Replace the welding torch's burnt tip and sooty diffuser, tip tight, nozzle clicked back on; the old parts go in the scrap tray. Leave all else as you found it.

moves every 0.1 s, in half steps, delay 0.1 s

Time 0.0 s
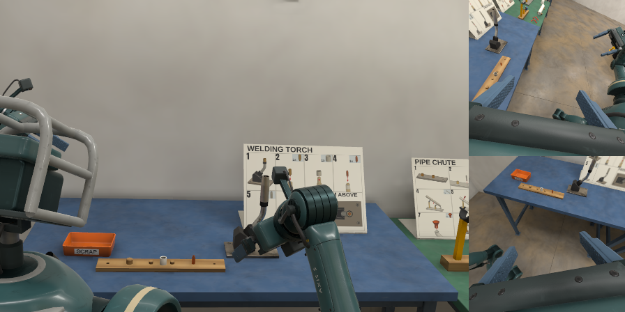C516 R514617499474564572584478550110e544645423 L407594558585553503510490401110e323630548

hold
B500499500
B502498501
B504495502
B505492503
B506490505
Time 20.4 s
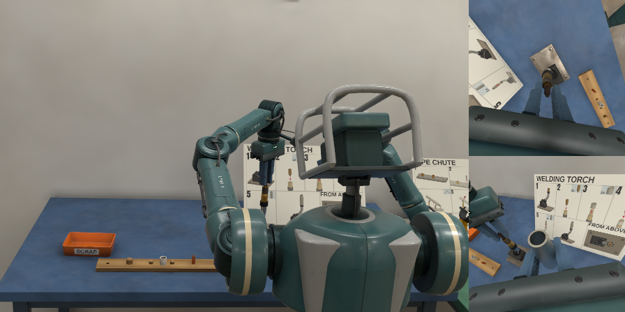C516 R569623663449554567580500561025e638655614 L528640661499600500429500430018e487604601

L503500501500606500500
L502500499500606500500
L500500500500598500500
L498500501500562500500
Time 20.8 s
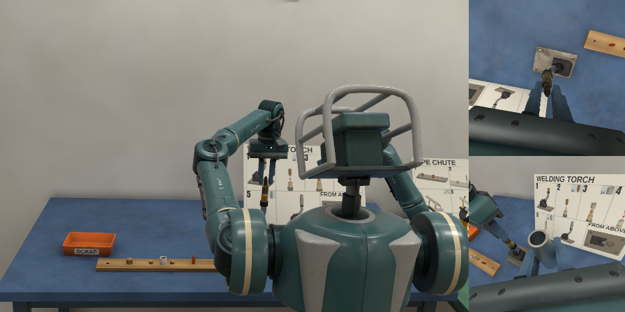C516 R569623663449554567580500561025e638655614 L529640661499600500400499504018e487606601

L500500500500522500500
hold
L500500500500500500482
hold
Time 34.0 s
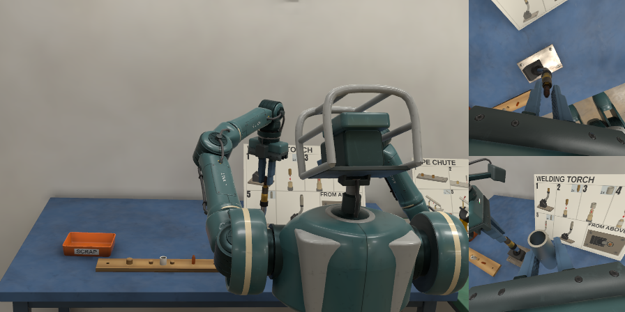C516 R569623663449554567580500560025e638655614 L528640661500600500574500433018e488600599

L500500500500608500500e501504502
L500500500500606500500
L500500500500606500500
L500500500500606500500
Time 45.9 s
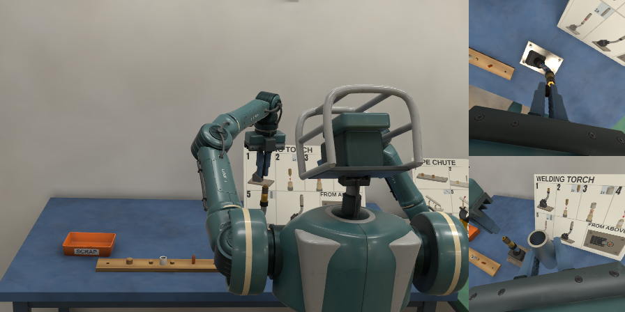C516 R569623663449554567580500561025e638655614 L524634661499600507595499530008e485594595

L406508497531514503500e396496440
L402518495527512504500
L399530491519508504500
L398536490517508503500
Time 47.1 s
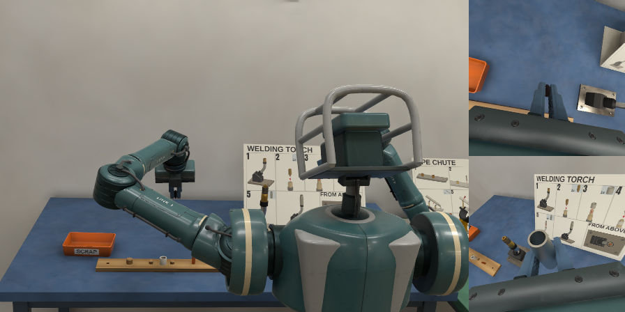C516 R569623663449554567580500561025e638655614 L460652655500586552600496508008e434613557

L402538487516506501500
L402538487516506501500
L402536487514506503500
L402536487515506504500
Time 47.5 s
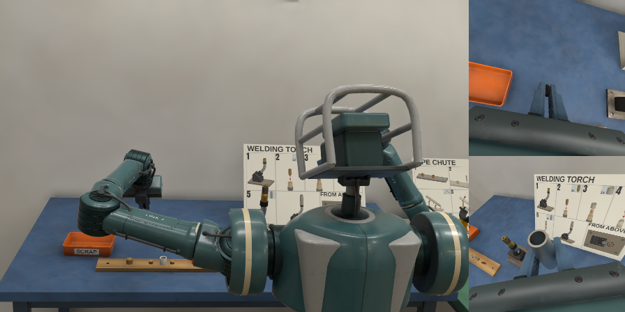C516 R569623663449554567580500561025e638655614 L438661653502579561600496502008e428624545

L403538486517508503500
L403538486516508501500
L403536486516506501500
L406534487517506503500
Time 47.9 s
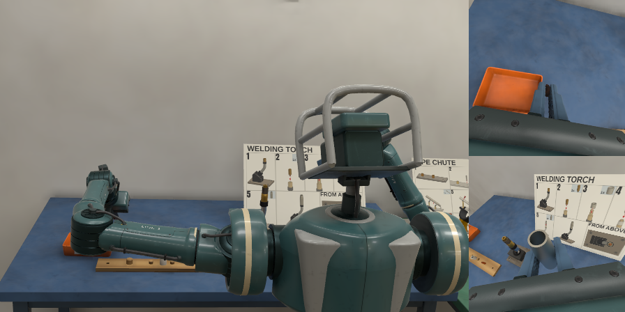C516 R569623663449554567580500561025e638655614 L416669650504571570600498496008e427631537

L412532488515506504500
L431526491509506503500
L452518494507504503500
L476508497
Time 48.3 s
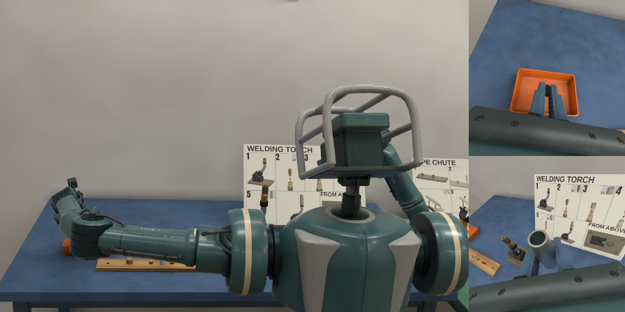C516 R569623663449554567580500561025e638655614 L398676648506564577600500492008e427633538

L493500500503500501500
hold
hold
L503518508
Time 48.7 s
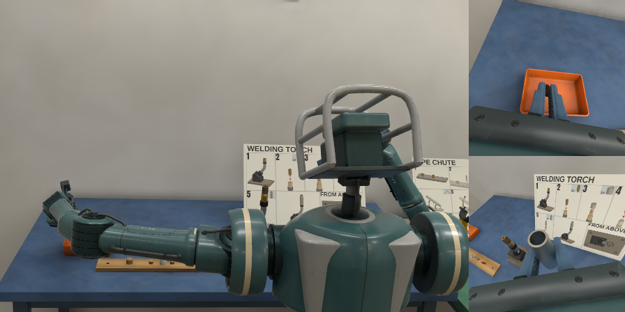C516 R569623663449554567580500561025e638655614 L394677648506562578600501491008e427633539

L507536517500502500500
L507546524e506498537
L507546524500502500500
L506540523
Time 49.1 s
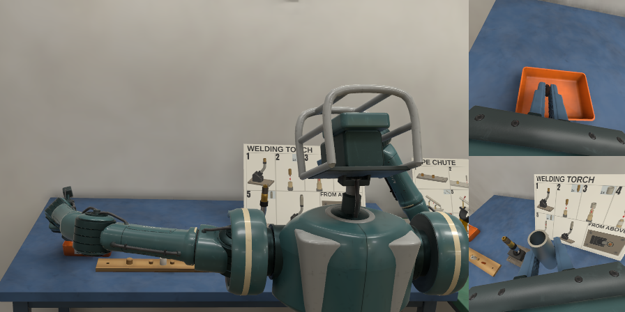C516 R569623663449554567580500561025e638655614 L396684651507562578600500490008e427633544

L505536518500500500516
L504520509
hold
L500500500
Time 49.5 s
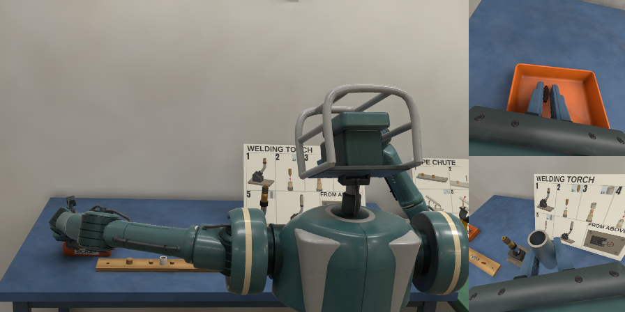C516 R569623663449554567580500561025e638655614 L397691655508562578599500490018e428635549

hold
hold
hold
hold
L500476500500500500514
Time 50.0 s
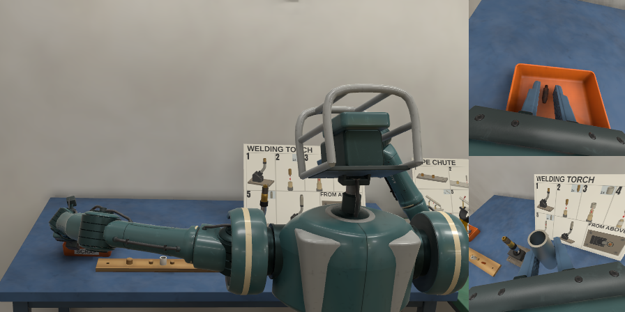C516 R569623663449554567580500561025e638655614 L397691655508562578599500490024e428635549

L503448501
L519424499499502498500
L539416500499504498500
L566428501500506500500
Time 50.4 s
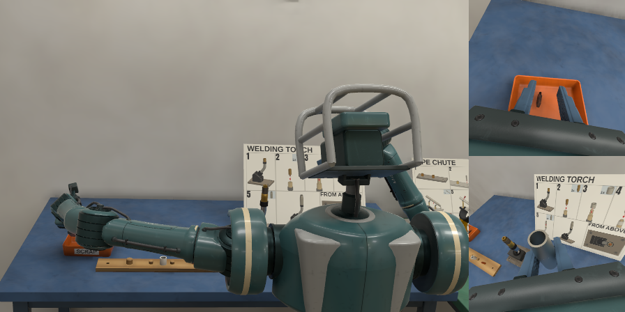C516 R569623663449554567580500561025e638655614 L400679655509562578599500489038e428632546

L590448501500508500500
L602462500502508499500
L608466501502508499500
L609468500502508499500
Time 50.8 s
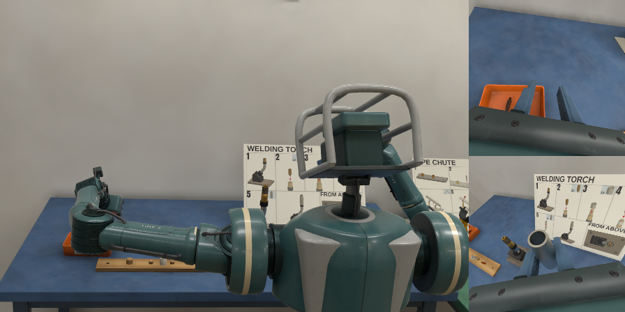C516 R569623663449554567580500561025e638655614 L420667655513562578599500484038e427631539

L608470501502510499500
L608470501499510498500
L610470502499510498500
L608470501502508499500
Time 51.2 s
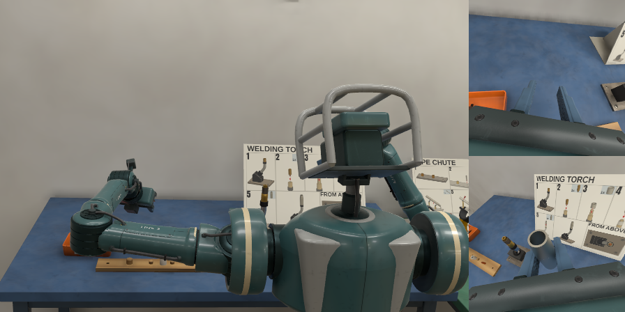C516 R569623663449554567580500560025e638655614 L444660655518562577597500477038e427631537

L609468500502508499500
L609468500502510499500e506472527
L609468500502510499500
L608470501502508499500
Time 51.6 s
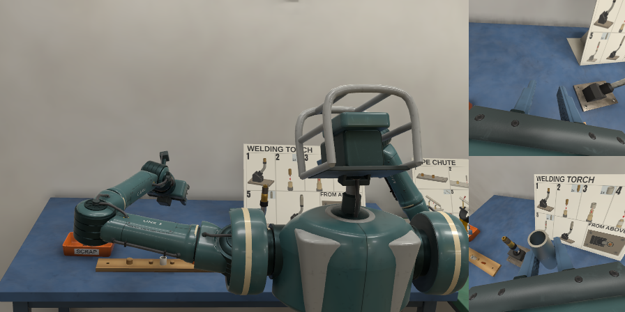C516 R569623663449554567580500560025e638655614 L468653654524560576596500470038e427627542

L609472500500508500500
L609468500502510499500e520458547
L609468500502510499500e525454551
L608468501502510499500e530454555
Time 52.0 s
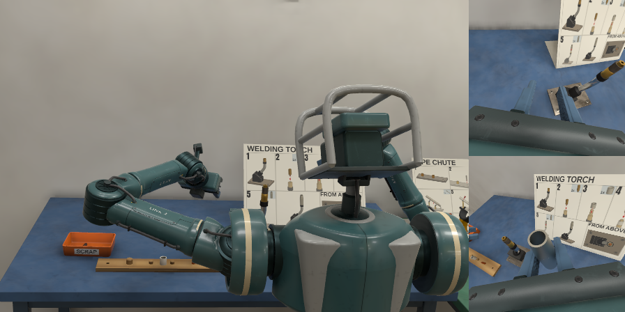C516 R569623663449554567580500560025e638655614 L492647654529560575593500464038e431619551

L608470501502510499500e536454556
L605470501502508499500e540456555
L599472500500508500500e543458553
L578478497500506500500e537468540
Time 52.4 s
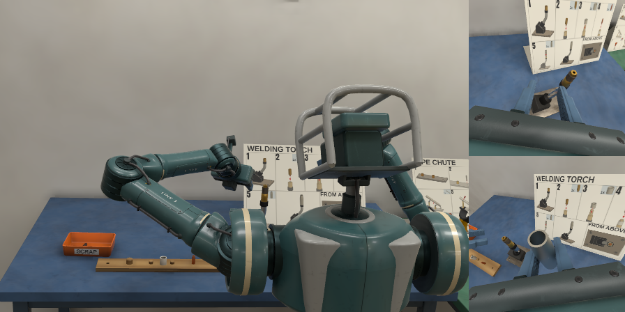C516 R569623663449554567580500560025e638655614 L515640654534559573591500458038e438608563

L555484499502504499500e525478526
L529490500
hold
hold
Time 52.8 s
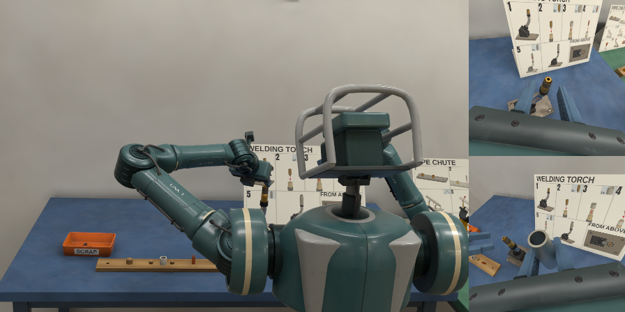C516 R569623663449554567580500561025e638655614 L525637654536559573590500456038e445603570

hold
hold
hold
L505508511500502500494
L512516521
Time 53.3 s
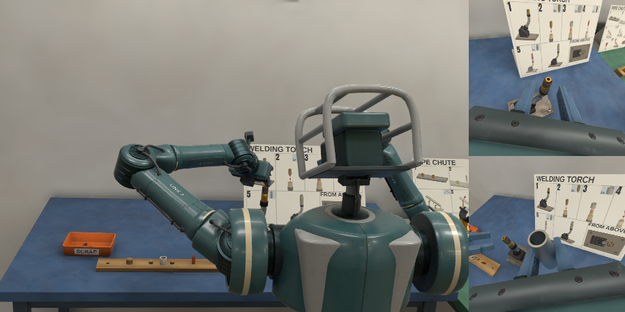C516 R569623663449554567580500561025e638655614 L525638654536559572590500456037e445603570

L516524528
L516524528
L514522524
L511516519
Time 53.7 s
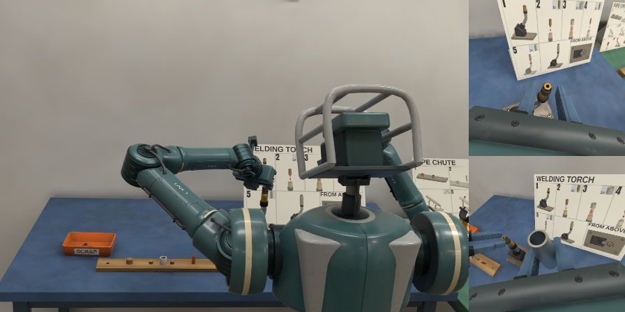C516 R569623663449554567580500560025e638655614 L529643660536559572589500455032e448604575

L507510510
L502502503
hold
L500500500500500500483
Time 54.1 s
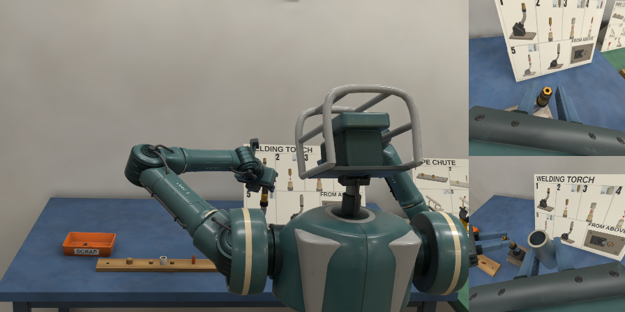C516 R569623663449554567580500561025e638655614 L530644662536559572589500455032e450605578

hold
L501500502
hold
hold
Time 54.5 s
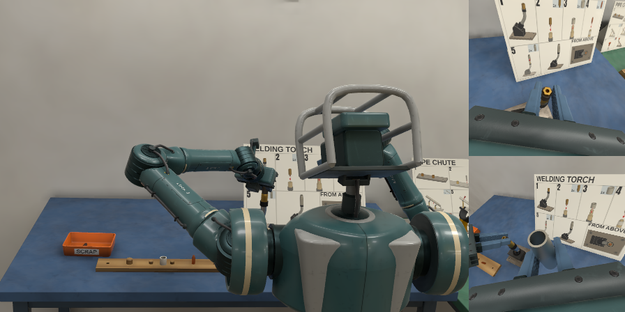C516 R569623663449554567580500561025e638655614 L530644662536559572589500455018e450605578

L500500500
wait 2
L500492500
L500486500
L500476500
L500472500
L500470500e505484494
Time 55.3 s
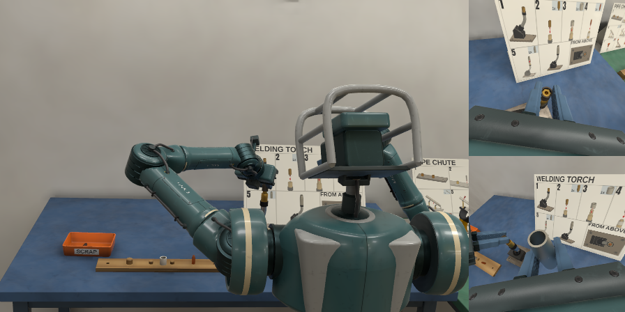C516 R569623663449554567580500561025e638655614 L530641662536559572589500455018e450604577

L497468499e504484492
L480470499500496500500e494490485
L454476497500492500500
L422488495497488499500
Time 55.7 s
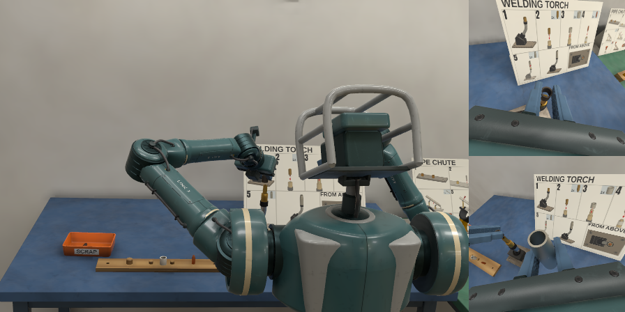C516 R569623663449554567580500561025e638655614 L528635662535559573590500456018e450601575

L397502495497486499500
L391518492498486501500e452532448
L392530491498488501500e456534446
L394536490498492501500e458542446
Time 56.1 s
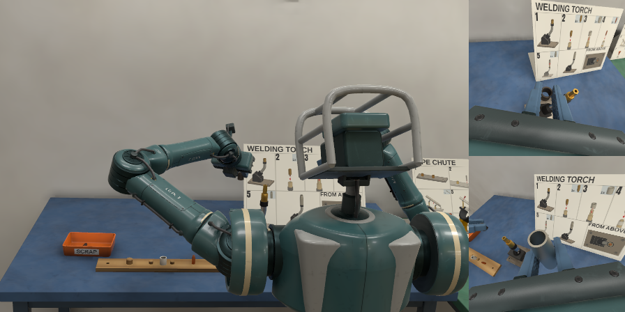C516 R569623663449554567580500561025e638655614 L508635661528560575594499465018e440606566

L396542489498494501500e461548447
L397544488498492501500e467548448
L397544488498492501500e472546449
L398544490498492501500e478540450
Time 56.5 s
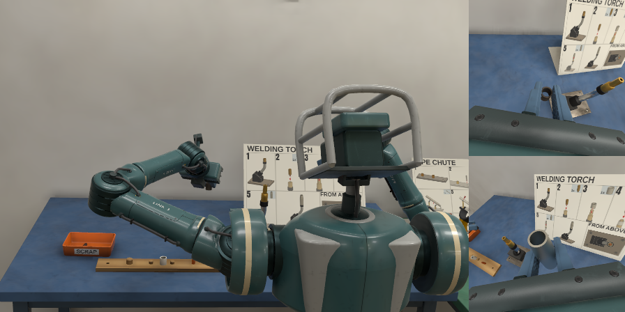C516 R569623663449554567580500561025e638655614 L485643659524561576596499471018e432616554

L396544489498492501500
L397542488500492500500
L397544488498492501500
L397542488498494501500
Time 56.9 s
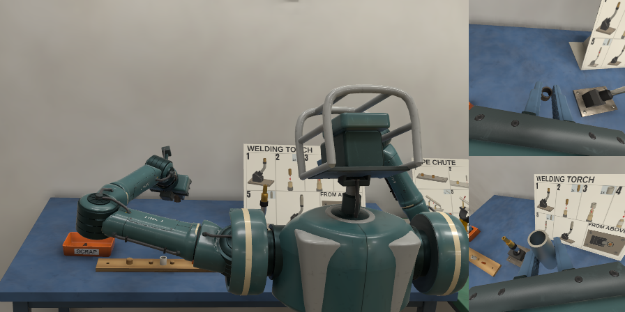C516 R569623663449554567580500561025e638655614 L462653657519561577597499476018e428625543

L397542488498494501500
L397542488500492500500
L397542488500492500500
L400542488498492501500
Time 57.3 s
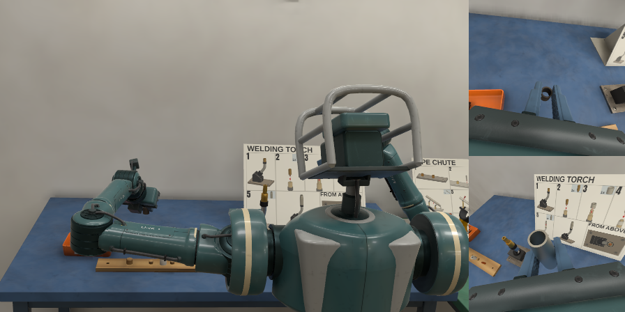C516 R569623663449554567580500561025e638655614 L440662654515562577598500481018e427631537

L399542487498492501500
L403540489500494500500
L407538488500494500500
L427530492499494503500
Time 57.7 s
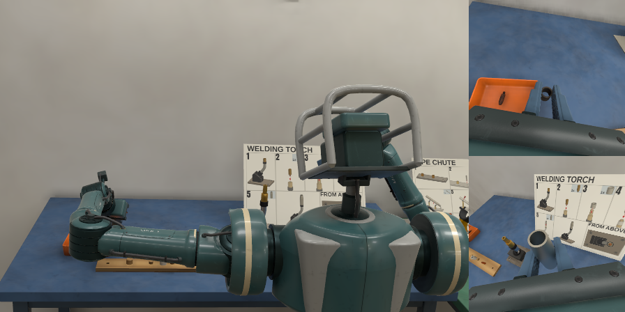C516 R569623663449554567580500561025e638655614 L418671652511562578599499486018e426633536

L448520495499496503500
L473510496
hold
L500500500
